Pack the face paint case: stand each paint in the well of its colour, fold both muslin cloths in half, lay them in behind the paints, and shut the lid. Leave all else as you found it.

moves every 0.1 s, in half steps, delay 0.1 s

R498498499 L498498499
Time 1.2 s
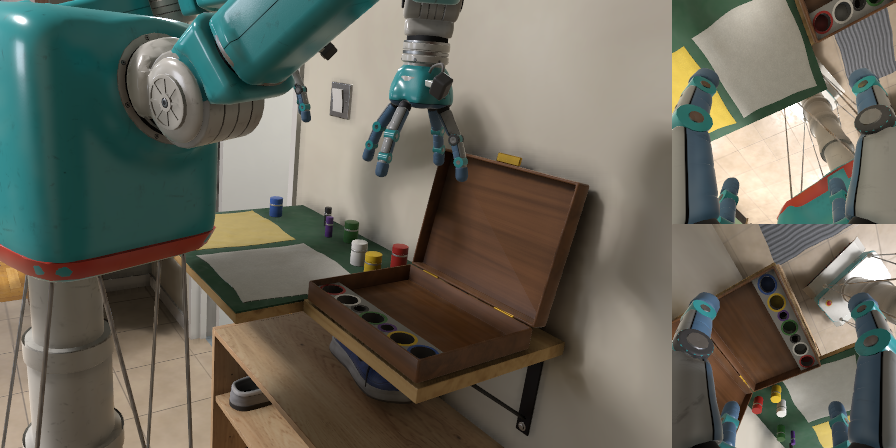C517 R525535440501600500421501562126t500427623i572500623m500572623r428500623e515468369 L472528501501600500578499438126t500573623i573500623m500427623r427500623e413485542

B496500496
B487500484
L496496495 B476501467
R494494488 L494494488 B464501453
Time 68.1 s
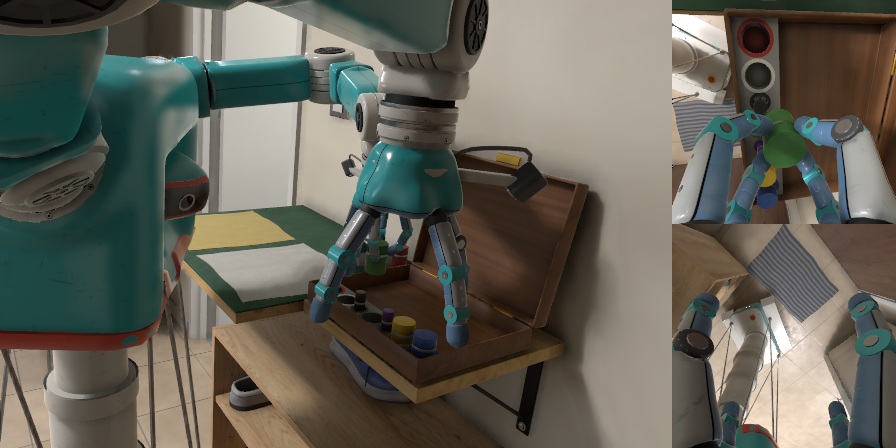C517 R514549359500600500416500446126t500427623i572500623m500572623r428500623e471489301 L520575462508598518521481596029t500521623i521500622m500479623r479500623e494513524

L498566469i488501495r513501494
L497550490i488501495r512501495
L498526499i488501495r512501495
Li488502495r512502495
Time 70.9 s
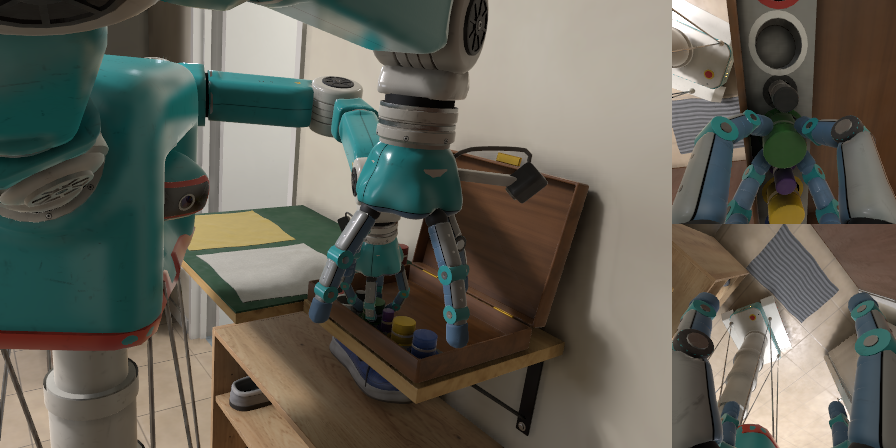C517 R514549359500600500416500446126t500427623i572500623m500572623r428500623e471489301 L520596456508598518521481596029t500521623i522500622m500479623r479500623e498526514

Lt500496498i495501498m500506498r505501498
L500496500t500501500i501500500m500499500r499500500
Lt500502500i502500500m500498500r498500500
Lt500503500i503500500m500497500r497500500
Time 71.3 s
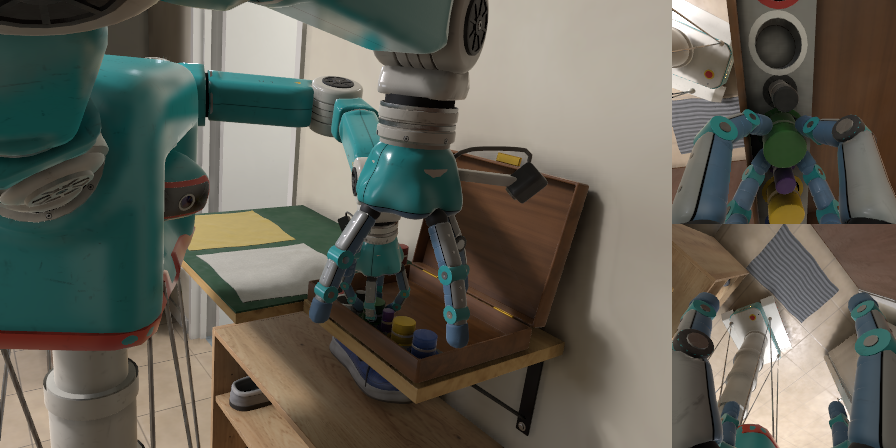C517 R514549359500600500416500446126t500427623i572500623m500572623r428500623e471489301 L520596456508598518521481596032t500522623i523500622m500477623r478500623e498526514

Lt500504500i504500500m500496500r496500500
L497498500t500509500i510500500m500490500r490500500
Lt500511500i511500500m500488500r487500500
Lt500510500
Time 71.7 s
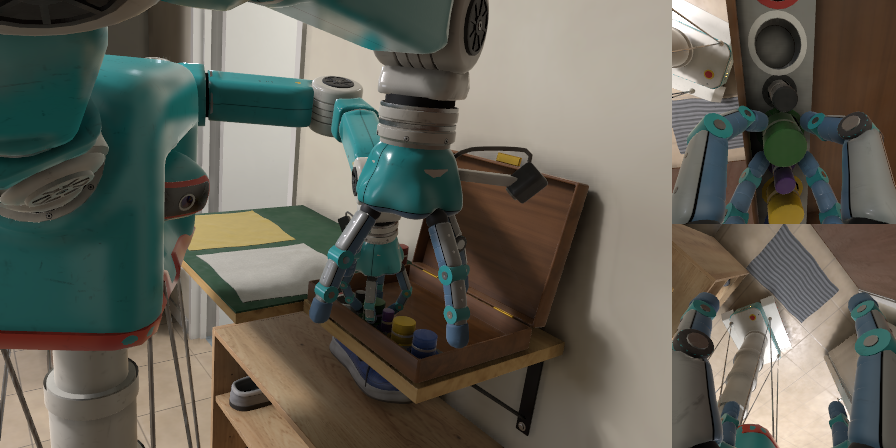C517 R514549359500600500416500446126t500427623i572500623m500572623r428500623e471489301 L520596456508598518521481596044t500529623i529500622m500472623r472500623e498526514

Li506500500m500493500
Lm500493500
Li502500501m500492501
Lm500491501
hold
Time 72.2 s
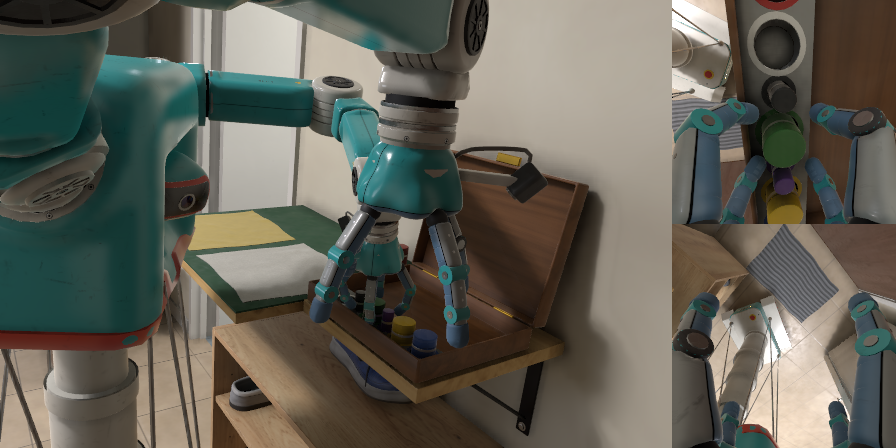C517 R514549359500600500416500446126t500427623i572500623m500572623r428500623e471489301 L520596456508598518521481596056t500537623i537500623m500467622r463500623e498526514

L497496498m500490501
L497486498m500490502
L497470498m500490502
L497448508m500491501
L498432526m500499500
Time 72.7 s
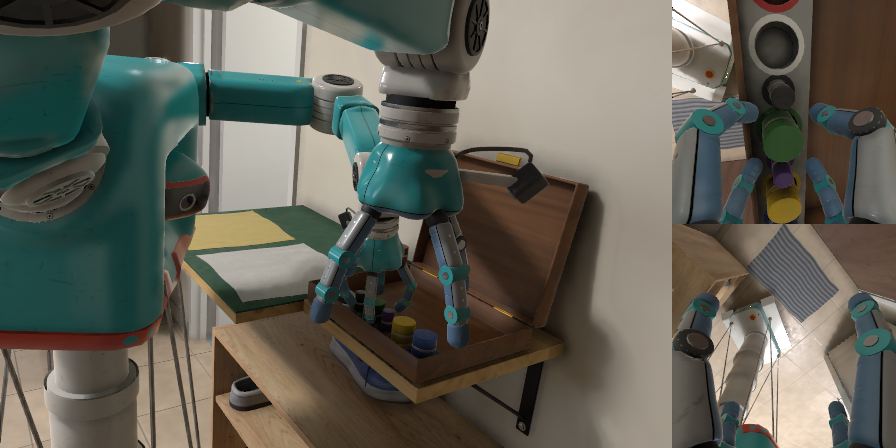C517 R514549359500600500416500446126t500427623i572500623m500572623r428500623e471489301 L520593456508598518521481596063t500537623i537500623m500460624r463500623e498524515

L497442555498500503500m500504499
L495468584495500504500m500506499
L494488598493500502500
L495494604493500502500
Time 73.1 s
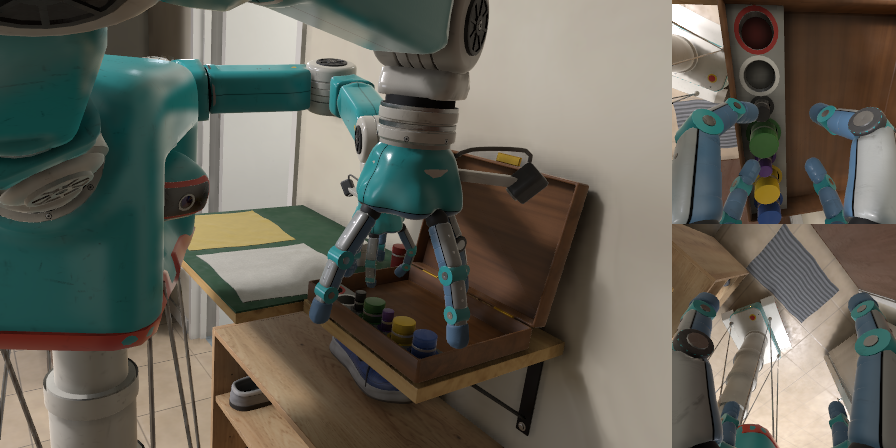C517 R514549359500600500416500446126t500427623i572500623m500572623r428500623e471489301 L519582467507599516521483596063t500537623i537500623m500461623r463500623e494518527

L493494602494500505500
L493494602494500505500
L493496602495500504500
L493496602493498502500
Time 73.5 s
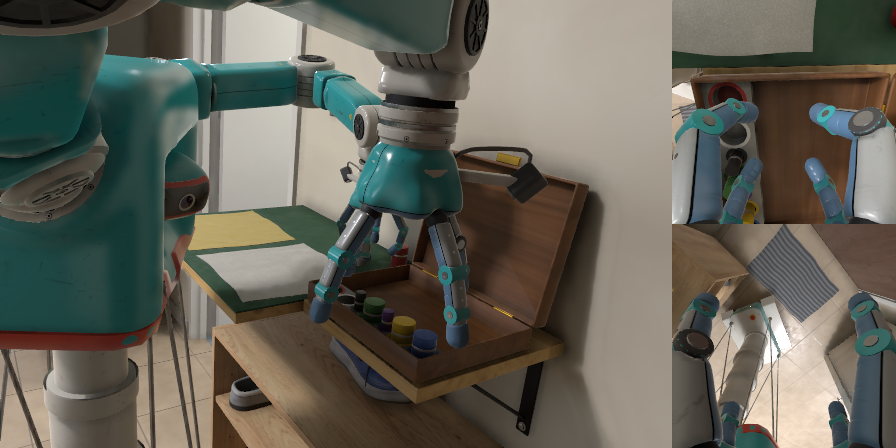C517 R514549359500600500416500446126t500427623i572500623m500572623r428500623e471489301 L518582489504599511522489597061t500537623i537500623m500463623r463500623e483517547

L493496602493498502500
L493496602495500504500
L495494601495500504500e434486548
L496494602493500502500
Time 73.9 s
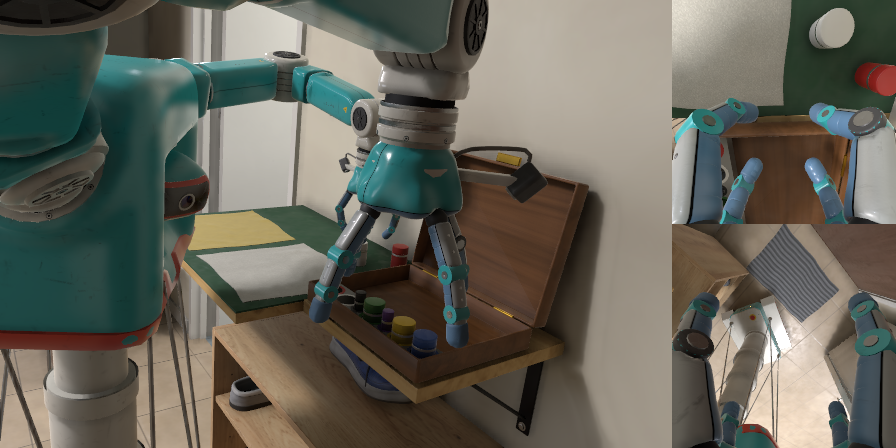C517 R514549359500600500416500446126t500427623i572500623m500572623r428500623e471489301 L517581512502600506521494597061t500537623i537500623m500463623r463500623e468517562

L495504594493500502500
L493520582495500504500
L495530556
L498532526
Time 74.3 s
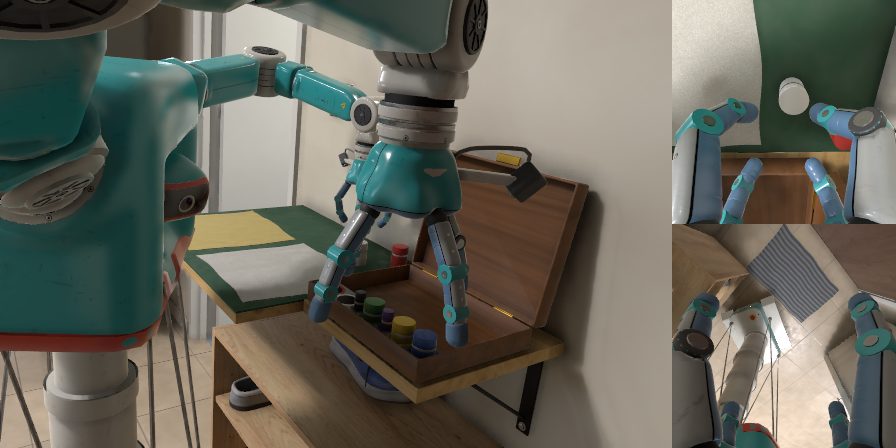C517 R513549359500600500416500446126t500427623i572500623m500572623r428500623e471489301 L517583532500600501522499598061t500537623i537500623m500463623r463500623e456516569

L498522506
hold
hold
L501516498t500499500i498500499m500501500r501500500
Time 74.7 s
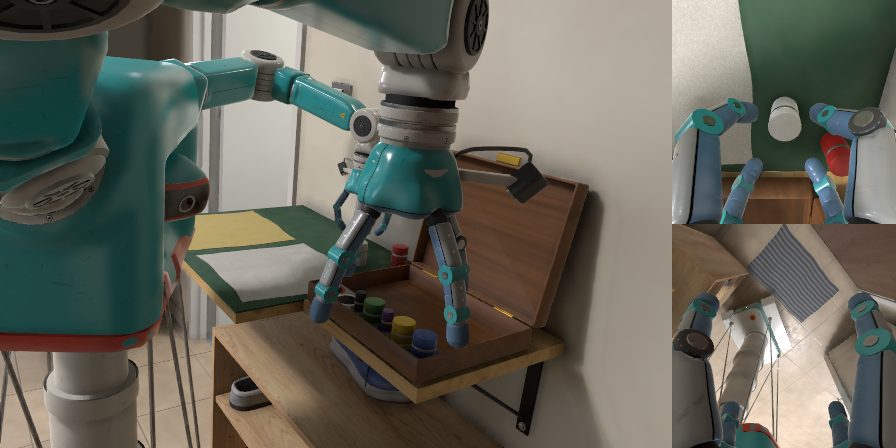C517 R514549359500600500416500446126t500427623i572500623m500572623r428500623e471489301 L516588536500600501522499598061t500537623i537500623m500463623r463500623e455518570

L501534498t500490500i489500499m500510500r510500500
L500542497t500489500i488500500m500512500r512500500
L501536498t500489500i489500500m500512500r512500500
L500522497t500488500i489500500m500512500r512500500
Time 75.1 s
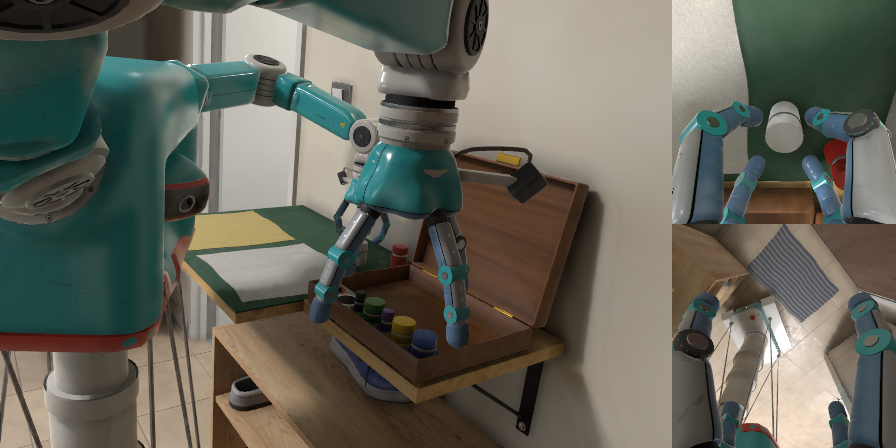C517 R514549359500600500416500446126t500427623i572500623m500572623r428500623e471489301 L517594535500600501522499598047t500530623i530500623m500469623r469500623e457521570

L498506499t500495500i496500500m500504500r504500500
Lt500496499i493500498m500507498r507500498
Lt500494496i489500495m500510495r510500495
Lt500491496i486500494m500514494r513500494
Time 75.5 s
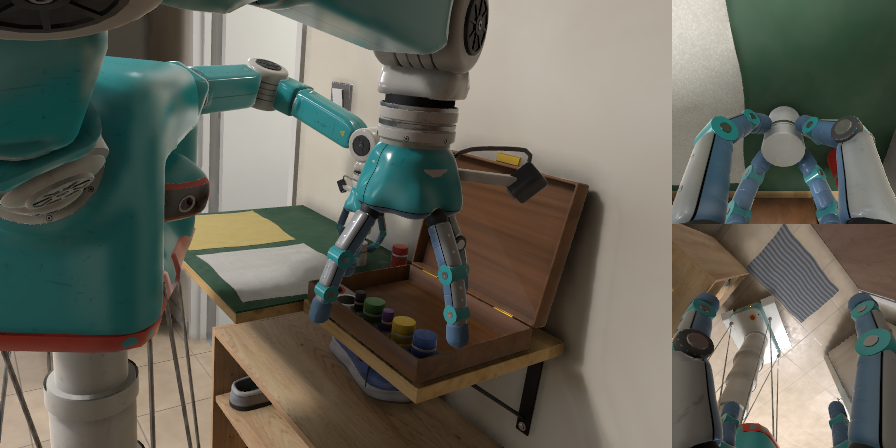C517 R514549359500600500416500446126t500427623i572500623m500572623r428500623e471489301 L517598535500600501522499598032t500522623i523500623m500477623r478500623e458522569

hold
L500494500m500512495
L500478500
L498458499
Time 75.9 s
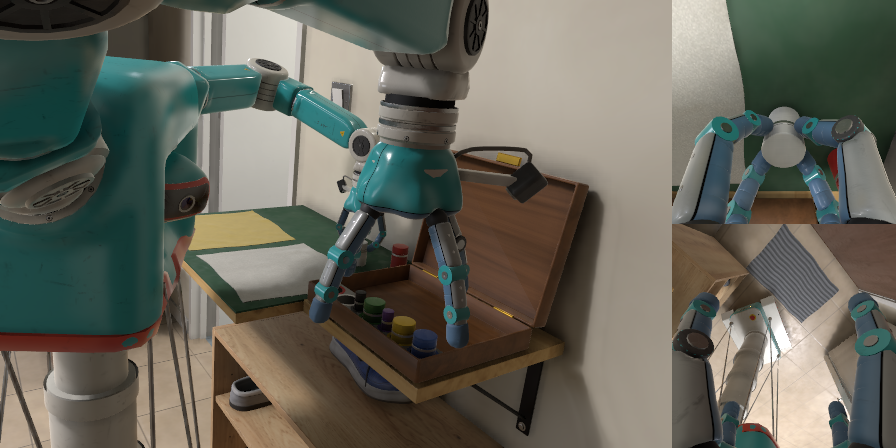C517 R514549359500600500416500446126t500427623i572500623m500572623r428500623e471489301 L517598535500600501521499598029t500521622i521500622m500479622r479500622e458522569

L498432496
L499412484
L495414456e506462492
L491432426e522470484
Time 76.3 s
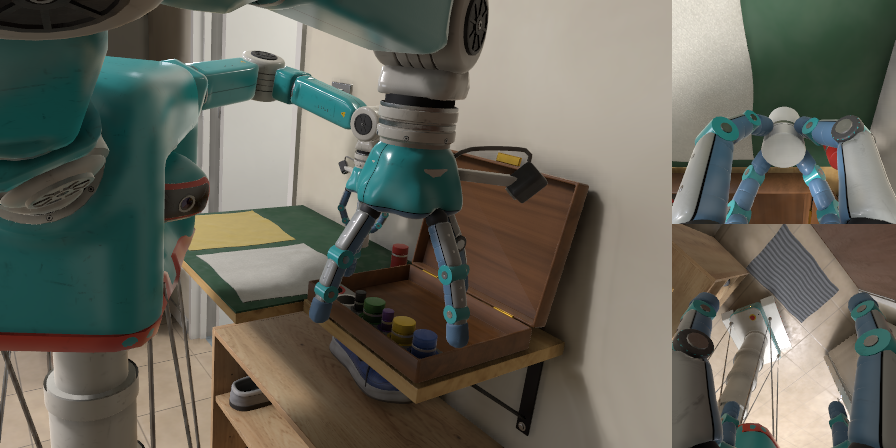C517 R514549359500600500416500446126t500427623i572500623m500572623r428500623e471489302 L517585534500600501522499598029t500521622i521500622m500479622r479500622e456517570

L490460403e542488474
L489482394e552496467
L487492390
L485492389
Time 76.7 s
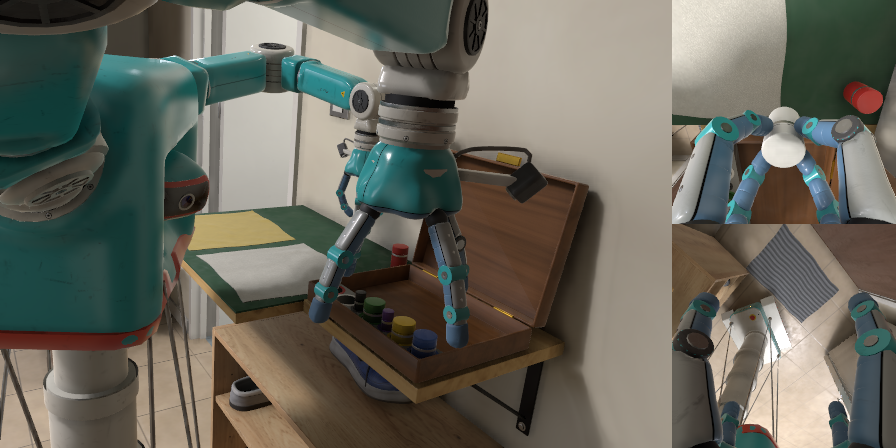C517 R514549359500600500416500446126t500427623i572500623m500572623r428500623e471489301 L515575514500600501522499598029t500521622i521500622m500479622r479500622e464513564

L487490390502500501500
L487492390
L487496390
L488506396499500502500
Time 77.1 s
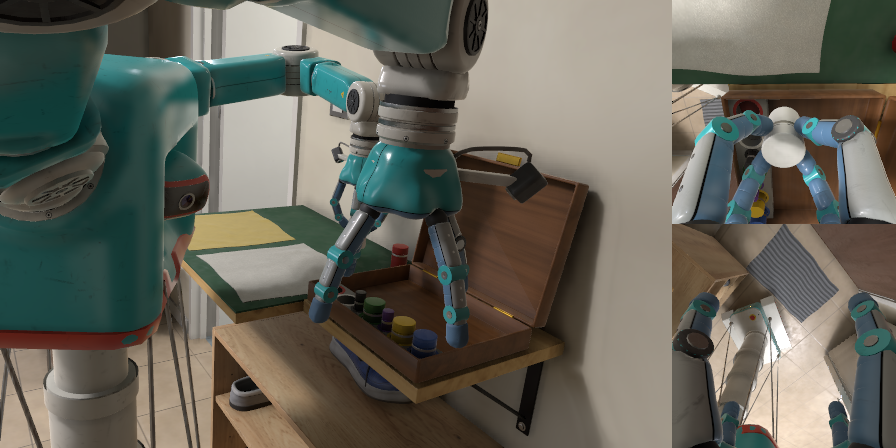C517 R514549359500600500416500446126t500427623i572500623m500572623r428500623e471489301 L512574490499600502522498598029t500521622i521500622m500479622r479500622e478513552

L490536420
L492562447e531532458
L494562475
L498544493
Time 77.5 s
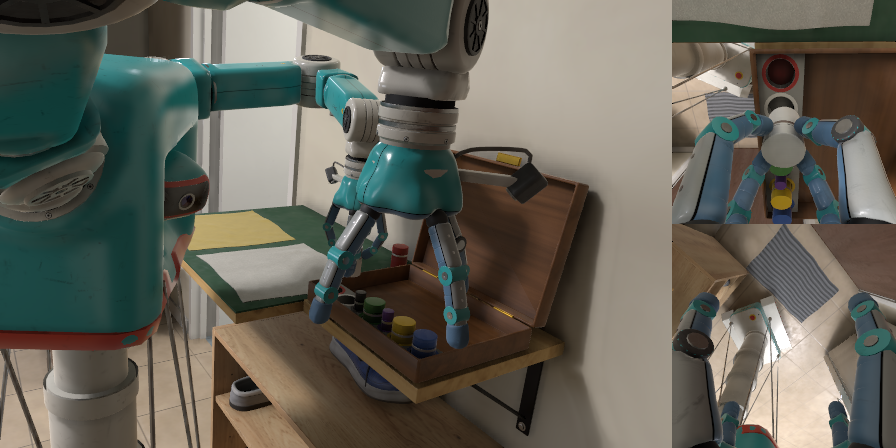C517 R514549359500600500416500446126t500427623i572500623m500572623r428500623e471489301 L510582473498600502522499598029t500521622i521500622m500479622r479500622e488518539

L498522499
hold
hold
hold
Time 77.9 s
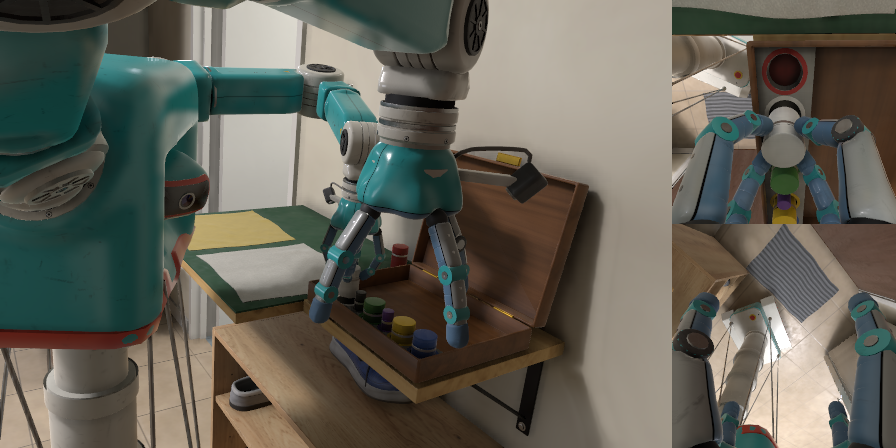C517 R514549359500600500416500446126t500427623i572500623m500572623r428500623e471489301 L510588472498600502521499598029t500521622i521500622m500479622r479500622e489521538

L499500502
L499504502
L499506502
L499506502
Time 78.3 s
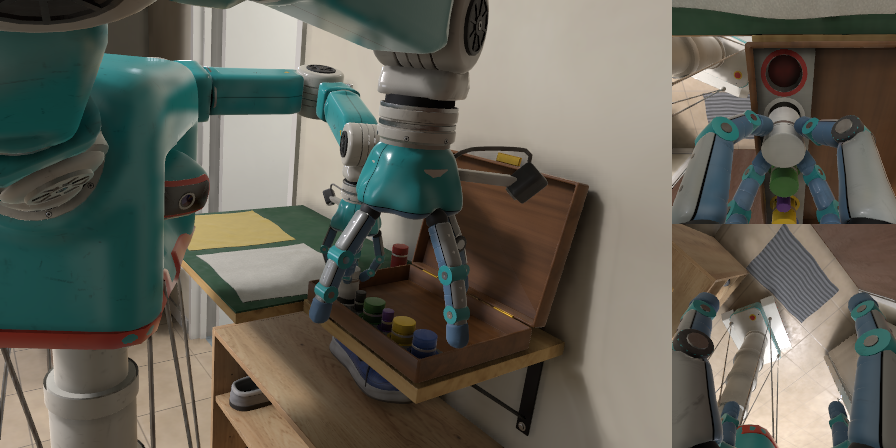C517 R514549359500600500416500446126t500427623i572500623m500572623r428500623e471489301 L510589472498600502521499598029t500521622i521500622m500479622r479500622e489522539

L497508500
L498508499
L498508499
L499508502
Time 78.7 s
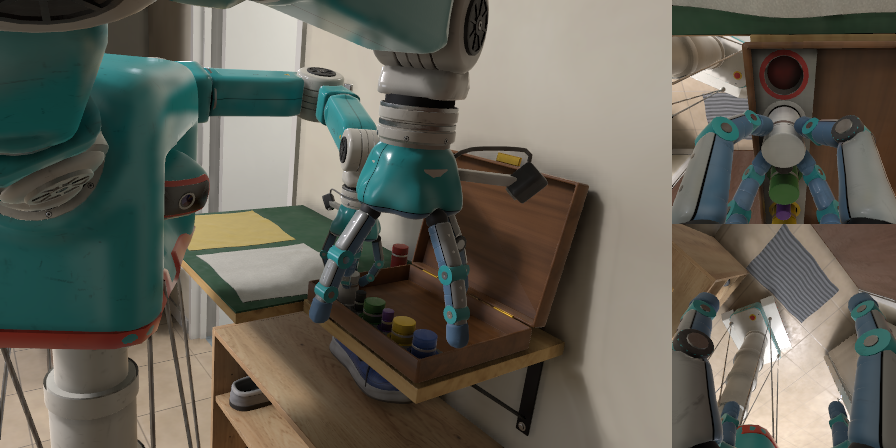C517 R514549359500600500416500446126t500427623i572500623m500572623r428500623e471489301 L510591472498600501521499598029t500521622i521500622m500479622r479500622e489523538

L499508502
L497506500t500492496i487501494r511501495
L498506499i487501494r511501495
L498508499i487501494r511501495
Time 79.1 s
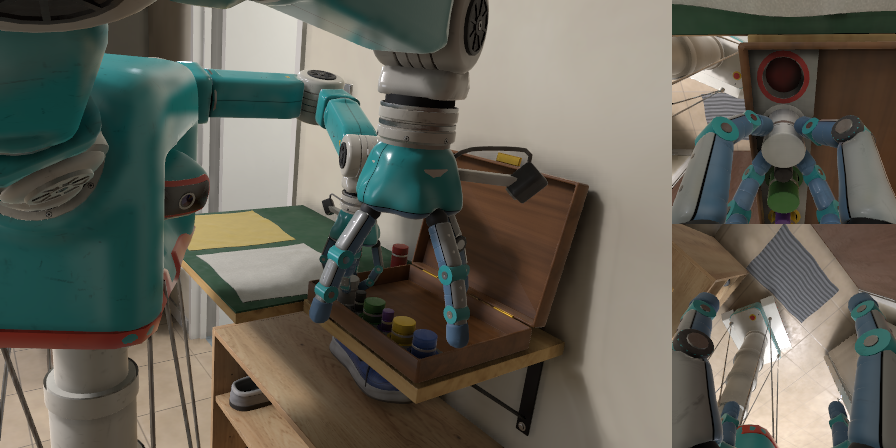C517 R514549359500600500416500446126t500427623i572500623m500572623r428500623e471489301 L510594472498600501521499598029t500521622i521500622m500479622r479500622e489524538

L497508500i488501494r511501495
L497508500i488501495r511501496
L498508499i488501495r511501496
L500508500i488501495r511501496
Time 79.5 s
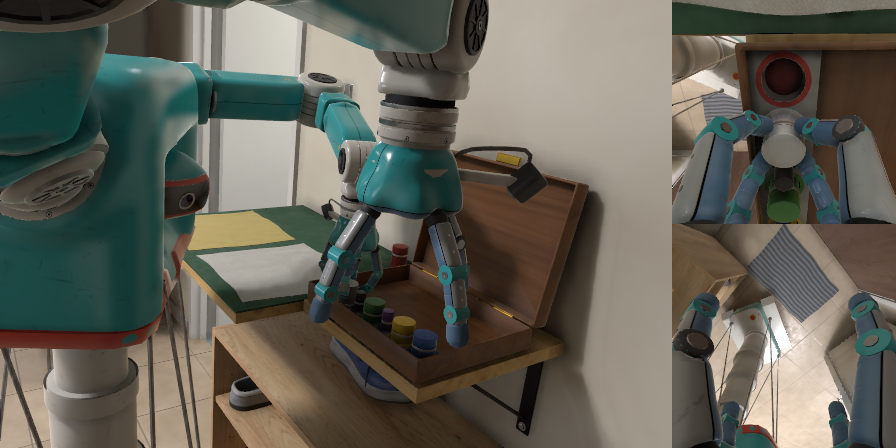C517 R514549359500600500416500446126t500427623i572500623m500572623r428500623e471489301 L510596472498600502521499598029t500521622i521500622m500479622r479500622e489526538

L500506500i488501495r511501496
L497496500i488501495m500511496r511501496
Li488501495r511501496
L500498500i488502495r511502496
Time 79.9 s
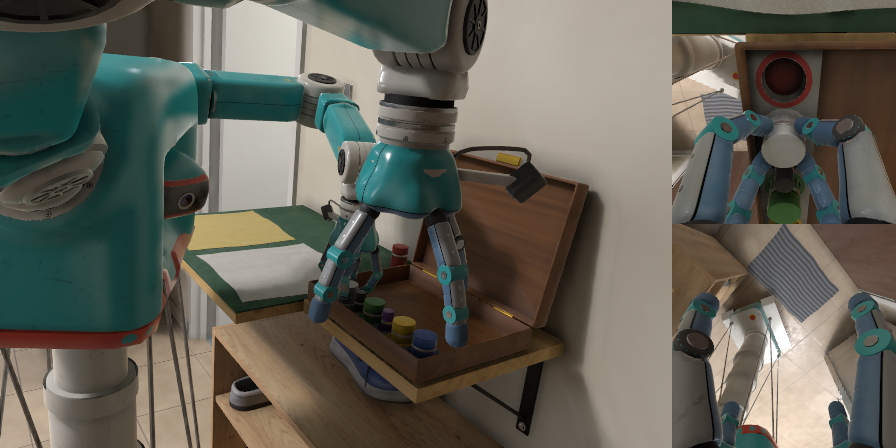C517 R514549359500600500416500446126t500427623i572500623m500572623r428500623e471489301 L510596472498600501521499598029t500521622i521500622m500479622r479500622e489526538

Li488502495r511502495
Li488502495r511502495
Li488502495r511502495
Lt500496499i494501498m500506498r506501498
Lt500501500i499500500m500501500r500500501
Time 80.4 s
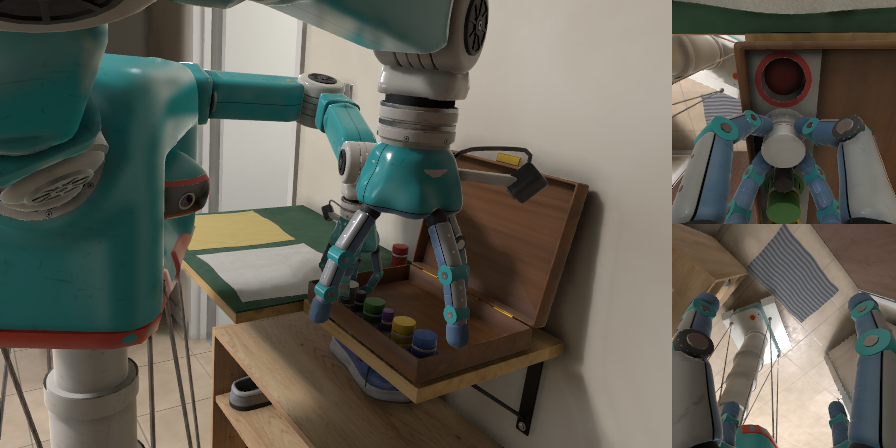C517 R514549359500600500416500446126t500427623i572500623m500572623r428500623e471489301 L510596472498600501521499598029t500521622i521500622m500479622r479500622e489526538

Lt500502500i501500500m500498500r498500500
Lt500503500i503500500m500497500r497500500
Lt500503500i504500500m500496500r496500500
Lt500508500i509500500m500492500r491500500
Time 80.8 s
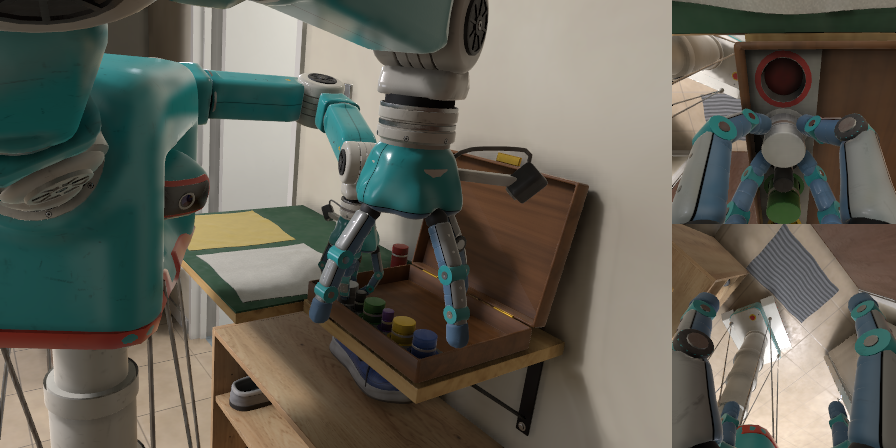C517 R514549359500600500416500446126t500427623i572500623m500572623r428500623e471489301 L510596472498600501521499598034t500524622i524500622m500476622r477500623e489526538

Lt500511500i512500500m500488500r488500500
Lt500510500r489500500
Lt500506501i507500501m500493501
Lt500503501
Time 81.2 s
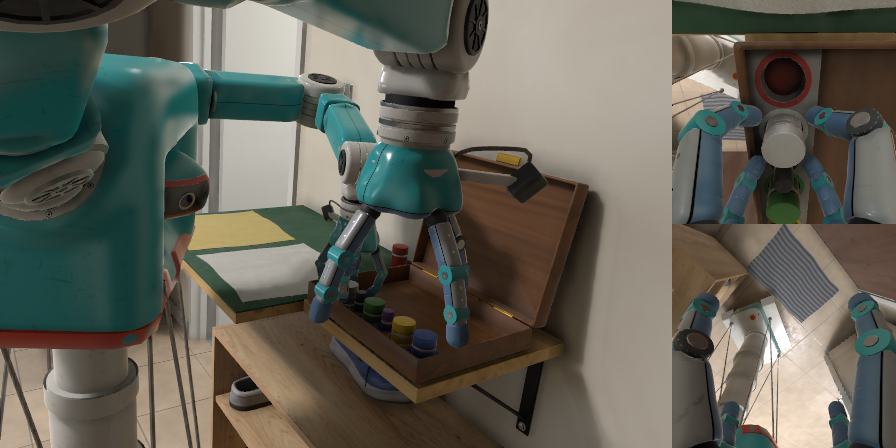C517 R514549359500600500416500446126t500427623i572500623m500572623r428500623e471489301 L510596472498600501521499598055t500535622i534500623m500466623r466500623e489526538

hold
L498496499m500499500
L498486499m500498500
L497472500
L501454508501500498500m500499500
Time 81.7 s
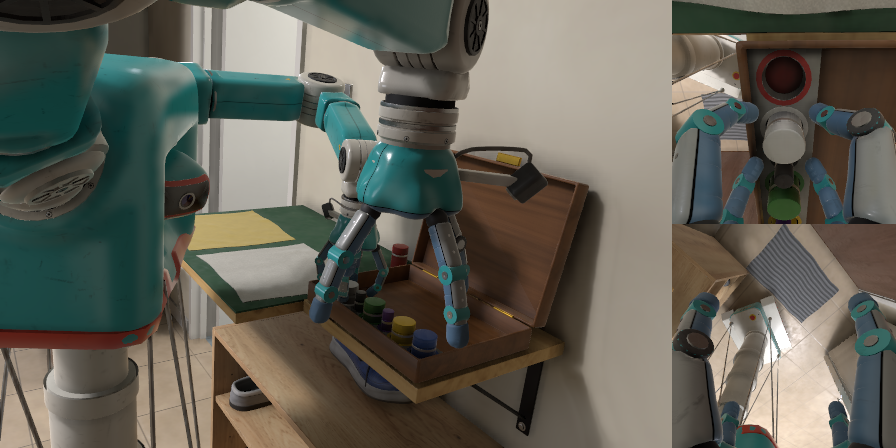C517 R514549359500600500416500446126t500427623i572500623m500572623r428500623e471489301 L510594472498600501521499598060t500537623i537500623m500464623r464500623e489526538

L504438521
L510440543502500497500
L516462572504500495500
L522482591502500494500
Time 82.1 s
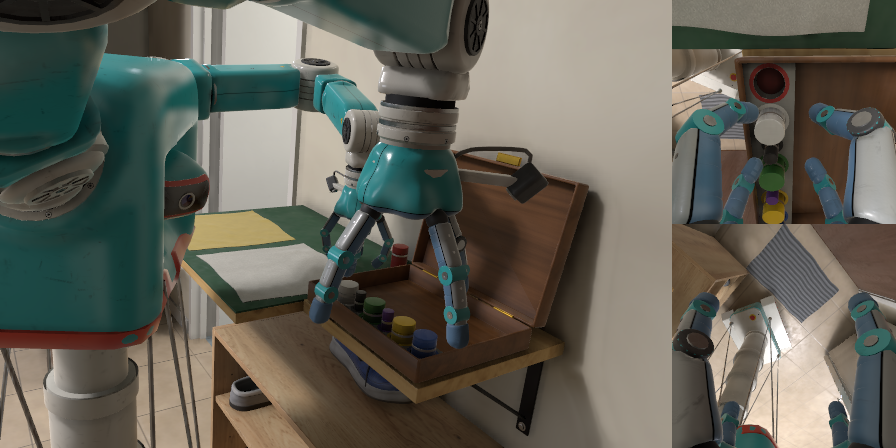C517 R514549359500600500416500446126t500427623i572500623m500572623r428500623e471489301 L512583479500600503522497598060t500537623i537500623m500463623r464500623e486519542

L524492598503498492500
L525496596503500492500
L525498596503500492500
L529496594505500494500
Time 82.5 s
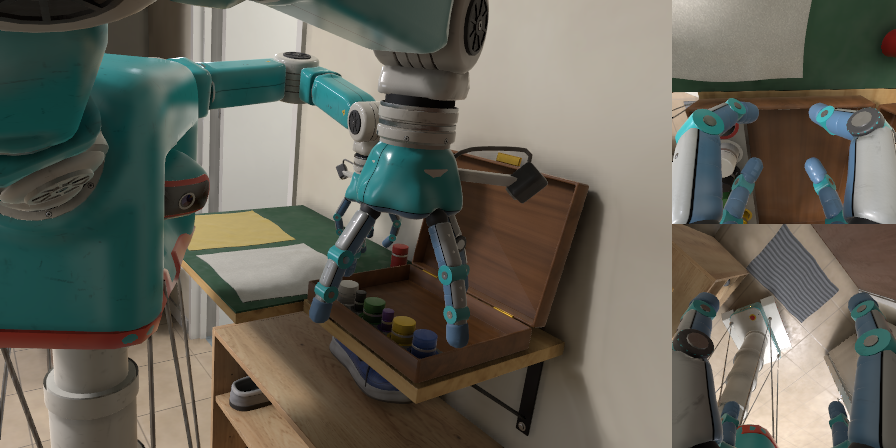C517 R514549359500600500416500446126t500427623i572500623m500572623r428500623e471489301 L518582500505600505521494598060t500537623i537500623m500463623r464500623e476517555

L535496594504500495500
L543496590502500494500e472492521
L551496585502500494500
L551502578504500495500
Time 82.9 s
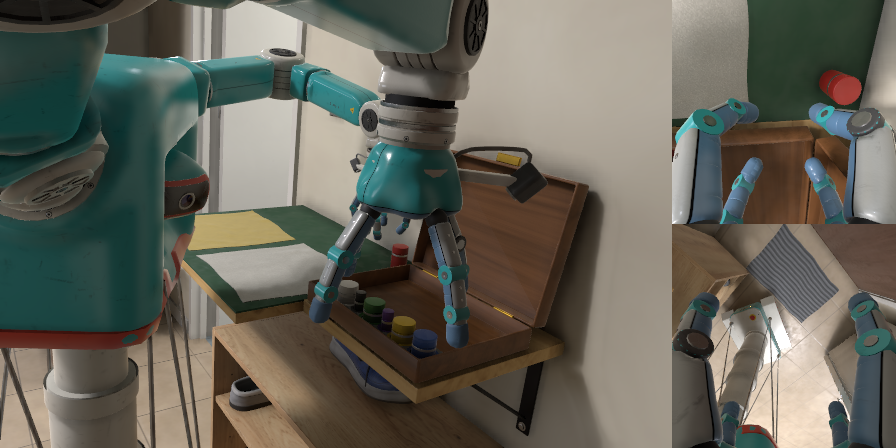C517 R514549359500600500416500446126t500427623i572500623m500572623r428500623e471489301 L527582520510599507521492597060t500537623i537500623m500463623r464500623e468516562

L544518568
L534528548
L519532524501500498500
L507524508
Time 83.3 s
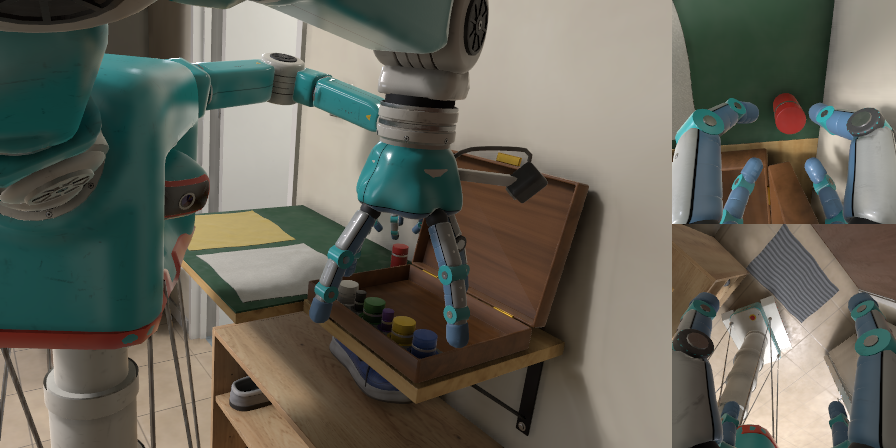C517 R514549359500600500416500446126t500427623i572500623m500572623r428500623e471489301 L536586533511599508520490597060t500537623i537500623m500463623r464500623e467518563

L499510502
hold
hold
L503514500t500491500i491500500m500508500r508500501
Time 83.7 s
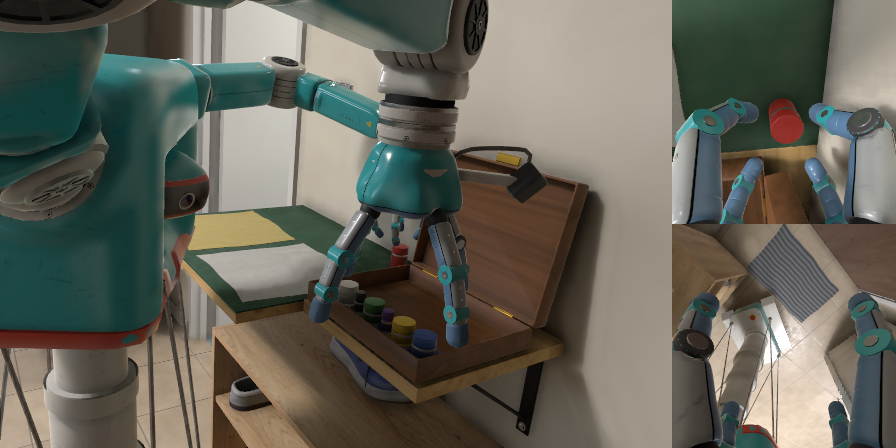C517 R514549359500600500416500446126t500427623i572500623m500572623r428500623e471489301 L536589533511599508520490597060t500537623i537500623m500463623r464500623e468520563

L506532499t500488500i487500500m500512500r511500501
L507540500t500487500i487500500m500512500r512500500
L507534500t500487500i487500500m500512500r513500500
L503520500t500494500i494500500m500511500r511500500
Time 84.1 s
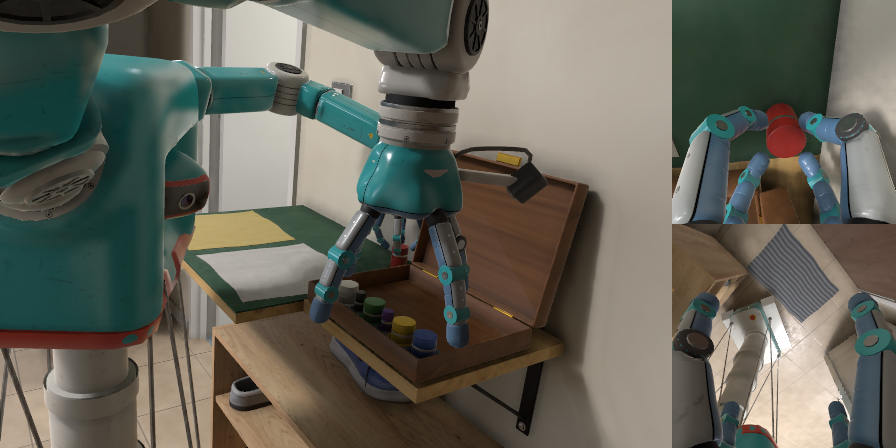C517 R514549359500600500416500446126t500427623i572500623m500572623r428500623e471489301 L538596533511599508520490597038t500524623i526500624m500473623r473500624e469523562

Lt500494500i494500500m500505500r506500500
Lt500496498i496500498m500503498r503500498
Lt500492496i490500495m500508496r508500495
Lt500489495i484500493m500514494r514500493
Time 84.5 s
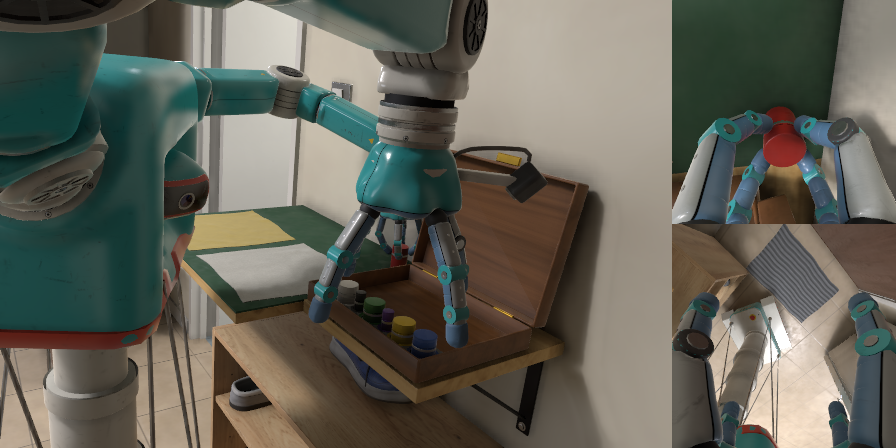C517 R513549359500600500416500446126t500427623i572500623m500572623r428500623e471489301 L538598533512599508520490597030t500521624i522500624m500477624r478500624e470525561

Lt500488495i483500493m500516493r516500493
L498494499i484500493
L498480499
L498460499t500489495
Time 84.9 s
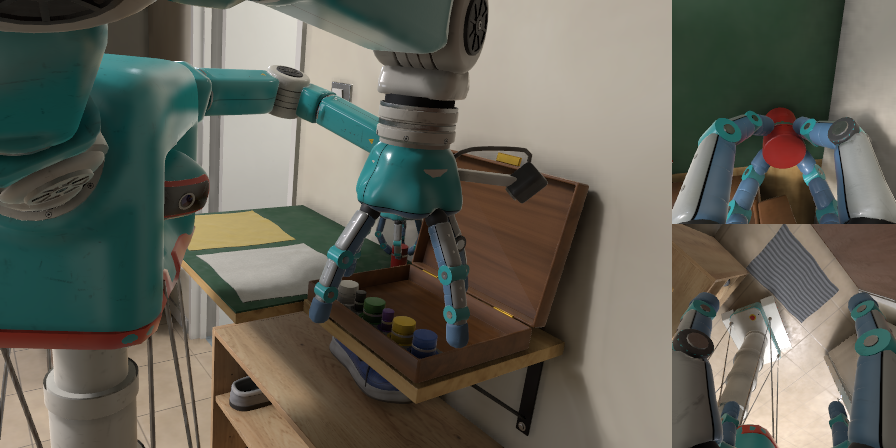C517 R514549359500600500416500446126t500427623i572500623m500572623r428500623e471489301 L538597533511599508520490597029t500520623i521500623m500478623r479500623e470525561

L495432496
L490412487
L475414464500498500500
L460432440500496500500
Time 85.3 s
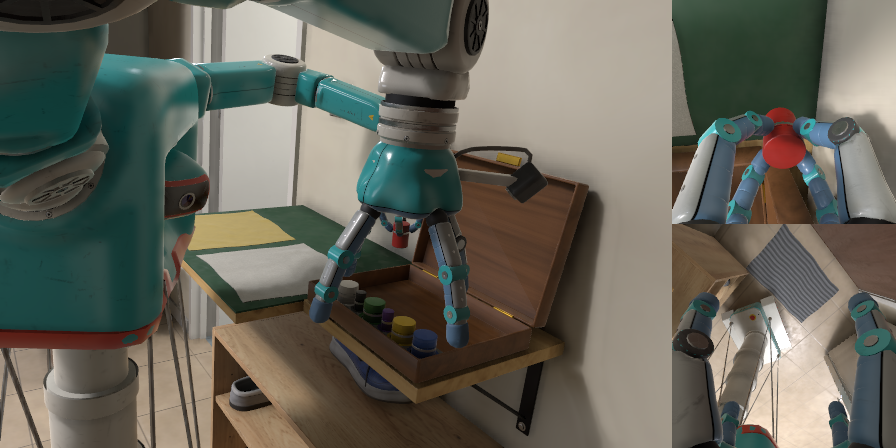C517 R514549359500600500416500446126t500427623i572500623m500572623r428500623e471489301 L536583531512599508520490597029t500520623i521500623m500478623r479500623e468519562

L447458423499496502500
L442478414499496502500e507478490
L440490410499496502500
L439490407499494502500
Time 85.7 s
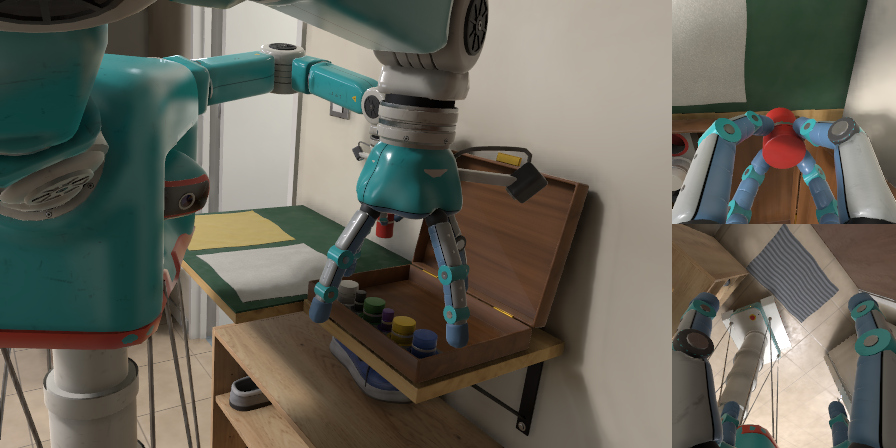C517 R514549359500600500416500446126t500427623i572500623m500572623r428500623e471489302 L525575514511599508517490598029t500520623i521500623m500478623r479500623e468513561

L440490410
L440492410500496500500
L438498409500496503500
L443508413500496503500
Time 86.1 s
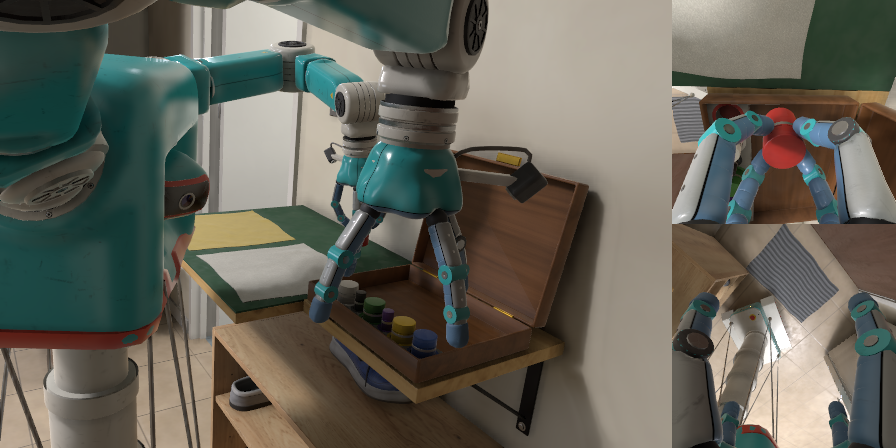C517 R514549359500600500416500446126t500427623i572500623m500572623r428500623e471489302 L512574494510599508514490599029t500520623i521500623m500478623r479500623e474511556

L456536435499496502500
L470562457
L484560481
L495544494e509522492
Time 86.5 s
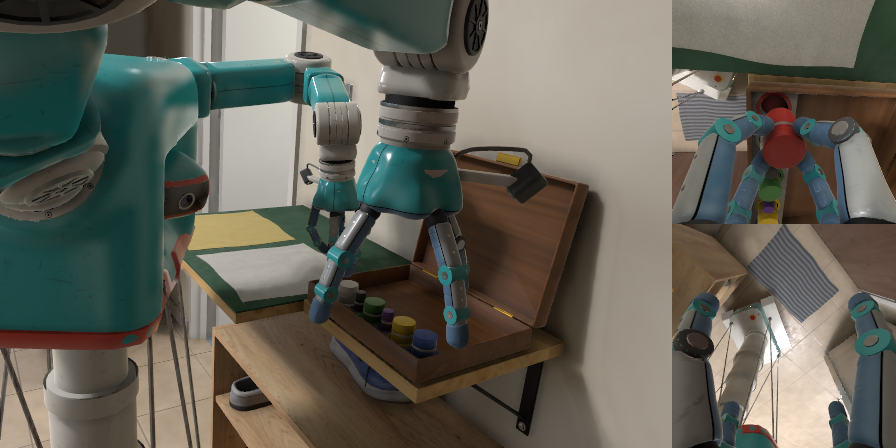C517 R514549359500600500416500446126t500427623i572500623m500572623r428500623e471489301 L503584482509599508512491599029t500520623i521500623m500478623r479500623e483516547

L497522500
hold
hold
hold
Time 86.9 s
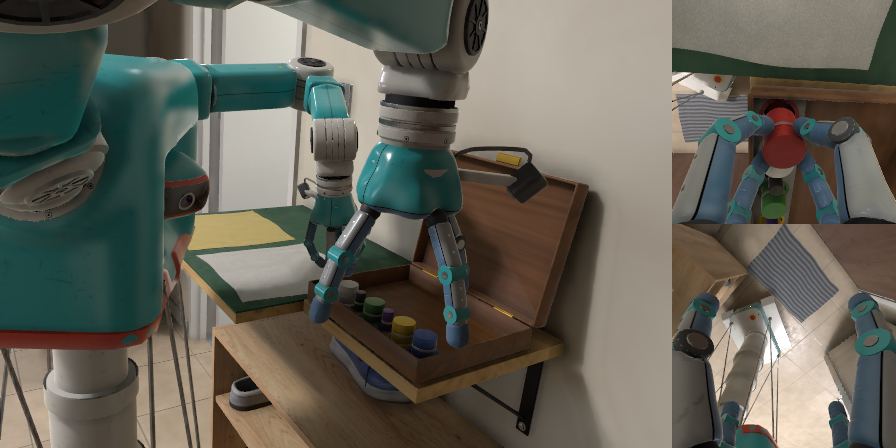C517 R514549359500600500416500446126t500427623i572500623m500572623r428500623e471489301 L503588482509599508512491599029t500520623i521500623m500478623r479500623e484519546

L500498500
L500502500
L498506499
L497508500
L497508500
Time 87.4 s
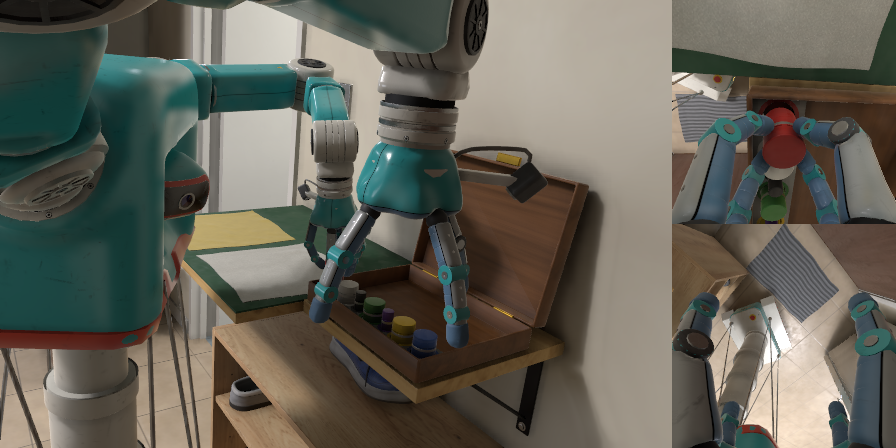C517 R514549359500600500416500446126t500427623i572500623m500572623r428500623e471489301 L503589482509599508512491599029t500520623i521500623m500478623r479500623e484520546

L497508500
L498510499
L500510500
L499508502
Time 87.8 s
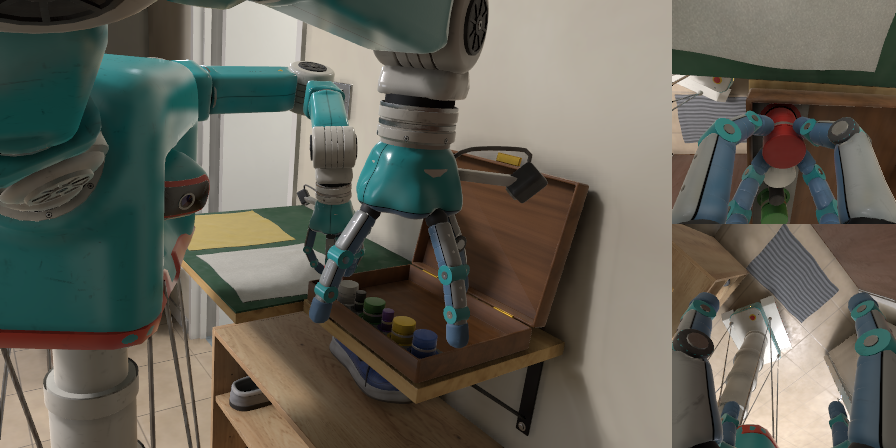C517 R514549359500600500416500446126t500427623i572500623m500572623r428500623e471489301 L503592482509599508512491599029t500520623i521500623m500478623r479500623e484521546

L497508500
L498508499
L498508499
L497508500
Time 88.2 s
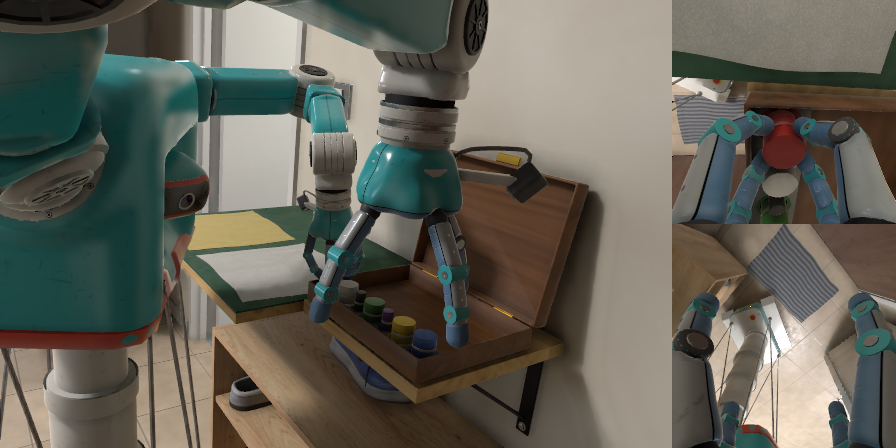C517 R514549359500600500416500446126t500427623i572500623m500572623r428500623e471489301 L503594482509599508512491599029t500520623i521500623m500478623r479500623e484523546

L497510500
L498508499r514501494
hold
L500496500
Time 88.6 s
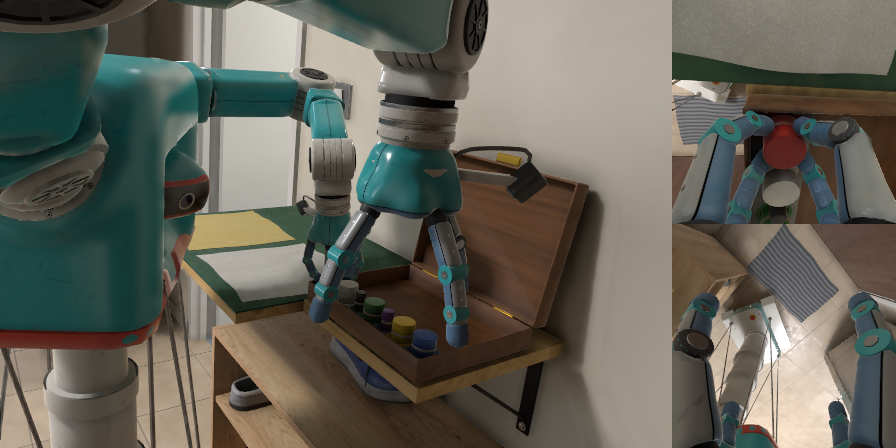C517 R513549359500600500416500446126t500427623i572500623m500572623r428500623e471489301 L503596482509599508512491599029t500520623i521500623m500478623r479500623e484524546

hold
L499498502
hold
hold
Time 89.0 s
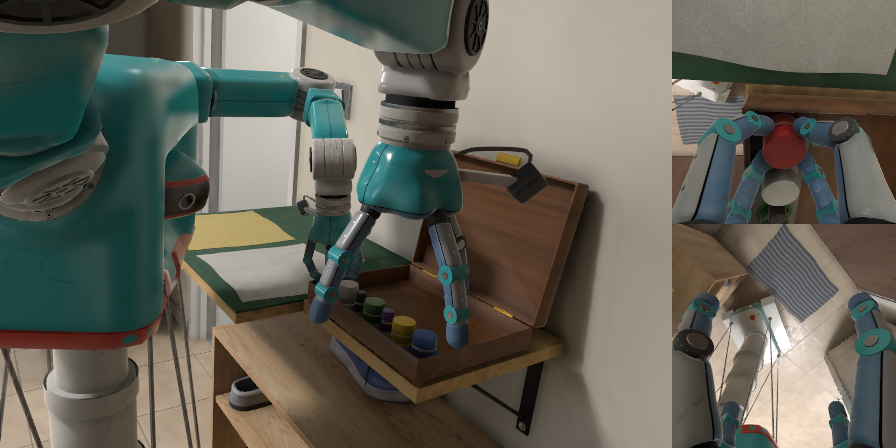C517 R514549359500600500416500446126t500427623i572500623m500572623r428500623e471489301 L503596482509599508512491599029t500520623i521500623m500478623r479500623e484524546

hold
Lt500493497i491500496m500509497r508500497
Lt500499500i499500500m500501500r501500500
L498496499t500501500i501500500m500499500r499500500
Lt500503500i503500500m500498500r498500500
Lt500504500i503500500m500497500r497500500
Lt500508500i507500500m500493500r493500500
Lt500514500i514500500m500486500r486500500
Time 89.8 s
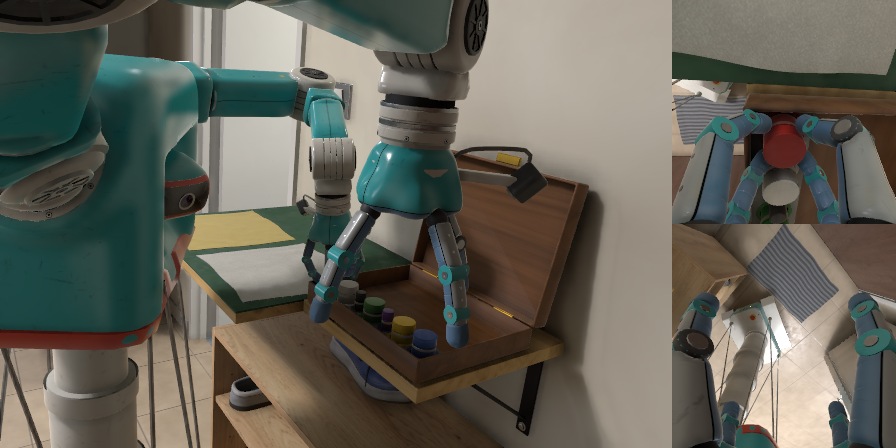C517 R514549359500600500416500446126t500427623i572500623m500572623r428500623e471489301 L503596482509599508512491599034t500523624i523500624m500476623r476500623e484524546

Lm500489500r489500500
Lr492500500
Lt500503499i508500500
Li508500500
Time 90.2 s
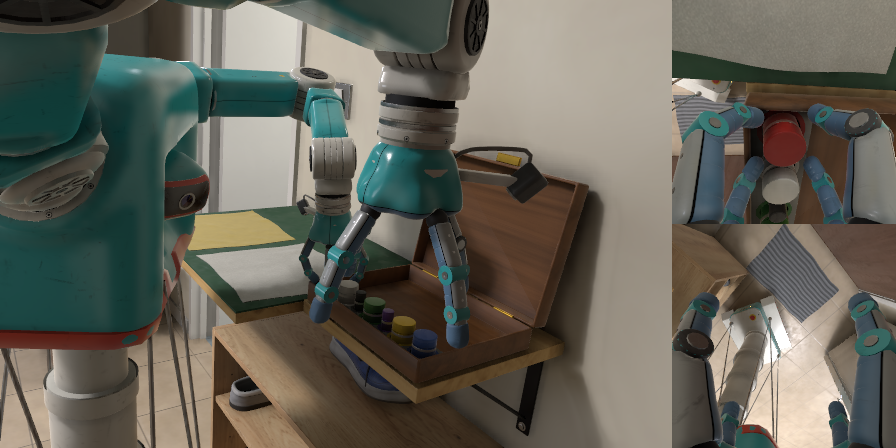C517 R514549359500600500416500446126t500427623i572500623m500572623r428500623e471489301 L503596482509599508512491599059t500536624i532500623m500464623r465500623e484524546

Li508500501
Li509500501
Li509500501
L496492502i510500501
L496478502i510500501
L498456503i508500501
